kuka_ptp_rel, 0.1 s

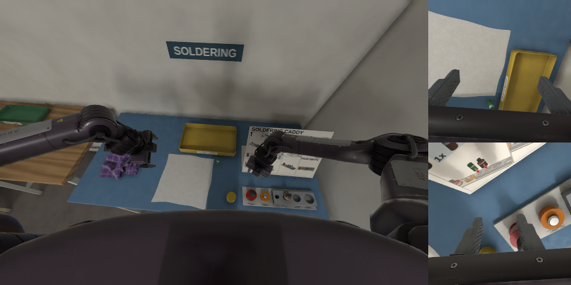R joints 65 46 -106 96 -57 -21 -11, 394 -212 115, 0 0 -100, -54 -84 0, 46. L joints 88 72 -103 129 -66 -27 52, 418 259 307, 34 0 -94, 94 0 34, 110. Torso joints 944. Base. Head 0 57. Camera 125 0 841, 54 0 -84, 0 -100 0

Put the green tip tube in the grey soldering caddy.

R: PTP_REL {A1 -0.36, A2 -3.88, A3 1.48, A4 -2.97, A5 -1.65, A6 0.11, A7 4.38}
L: PTP_REL {A1 0.01, A2 0.04, A3 0.00, A4 0.07, A5 -0.01, A6 -0.02, A7 0.03}
